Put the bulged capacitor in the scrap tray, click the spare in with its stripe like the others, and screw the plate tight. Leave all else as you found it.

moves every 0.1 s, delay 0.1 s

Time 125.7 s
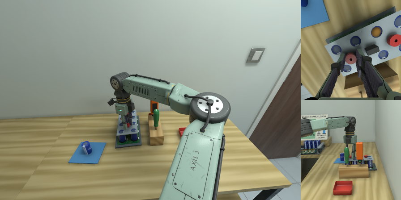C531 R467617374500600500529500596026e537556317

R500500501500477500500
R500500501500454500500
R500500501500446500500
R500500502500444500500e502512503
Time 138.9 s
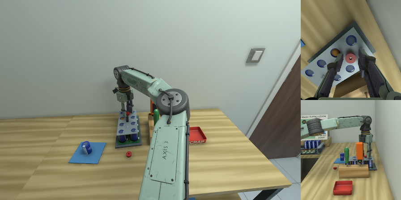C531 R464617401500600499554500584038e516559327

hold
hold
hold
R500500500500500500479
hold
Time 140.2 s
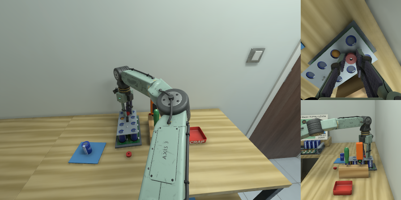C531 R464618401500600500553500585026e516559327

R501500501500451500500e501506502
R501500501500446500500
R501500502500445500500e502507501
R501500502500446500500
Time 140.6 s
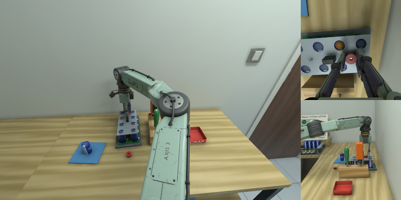C531 R464618401500600500484500599026e517561328

R500500502500445500500e500505501
R500500502500444500500
R500500502500445500500e500504501
R500500502500446500500
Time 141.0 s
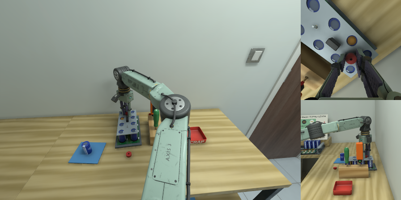C531 R464618401500600500417500556026e517564329

R500500502500445500500e500505501
R500500502500446500500
R499500502500445500500e499505501
R499500502500444501500
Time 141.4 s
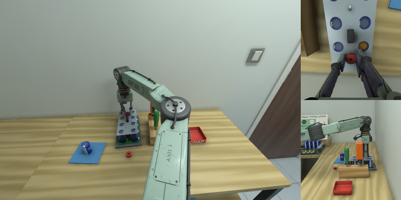C531 R464618401500600500402500479026e518566329

R499500502500445501500e500502500
R499500502500444501500
R499500501501445500500
R499500501500444501500e500504501
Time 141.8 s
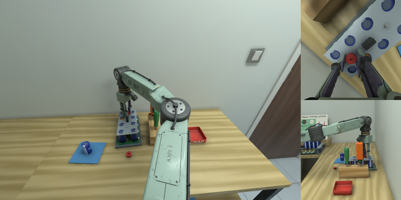C531 R464617401500600500449500414026e518568329

R499500501500446501500
R499500501500444500500e500503500
R499500501500446500500
R499500500500445501500e501502500
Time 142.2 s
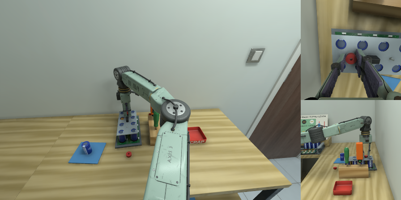C531 R464618401500600500529500404026e518570330

R499500500500445501500
R499500500500446500500e500502500
R500500500500445500500
R500500500500446500500e501502500
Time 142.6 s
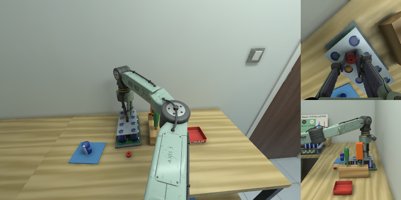C531 R464617401500600500594500465026e518571330

R500500500500446500500
R500500500500446500500e501503500
R500500500500457500510
R500500501500477500509
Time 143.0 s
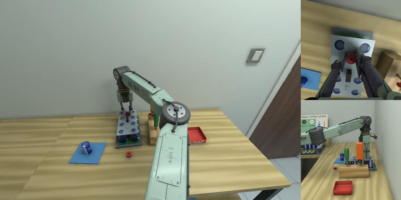C531 R464618401500600500594500533026e518572330

R501500501500492500500
hold
hold
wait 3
R500500500500523500500e500497499
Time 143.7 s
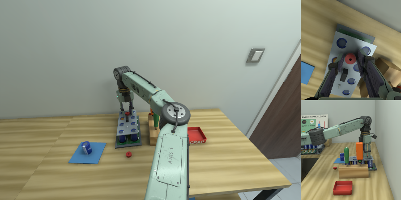C531 R464618401500600500589500545035e518573330

R500500500500546500500
R500500500500554501500e500496500
R499500500500553501500
R500499500500555500500
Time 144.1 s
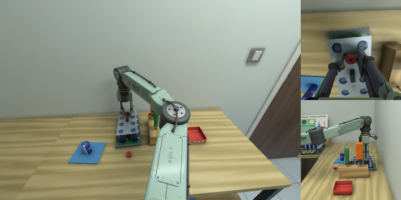C531 R464617401500600500600500493035e518571330

R500500500500554500500e500495499
R500500500500554500500
R500500500500554500500
R500500500500555500500e500498500
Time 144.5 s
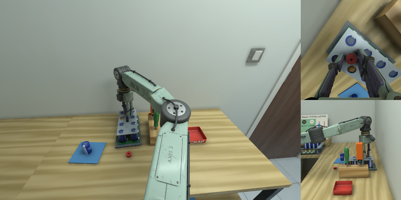C531 R464617401500600500564500423035e518570330

R500500500500554500500
R500500500500554500500e500495499
R500501500500555500500
R500500500500554500500e499495499
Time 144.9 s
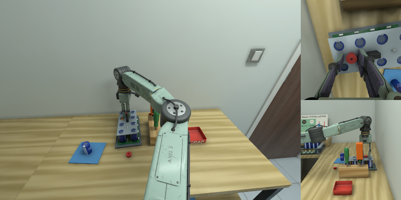C531 R464618401500600500476500403035e518569330

R500499500500554500500
R500499500500554500500e499495499
R500500500500554500500
R500500500500554500500e499494499
